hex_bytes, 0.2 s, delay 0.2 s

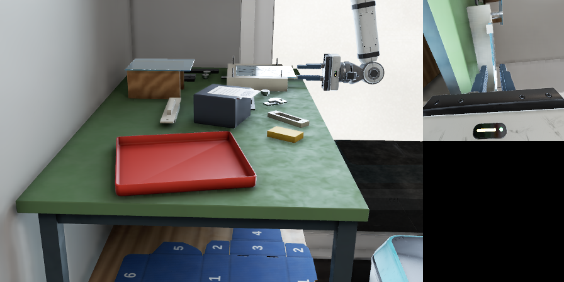R 288 364 1640, -100 0 4, 0 -100 1, 22. Base. Camera 402, 0 34 94, 100 0 0

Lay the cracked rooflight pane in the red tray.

80080089D800800800CC3800800800
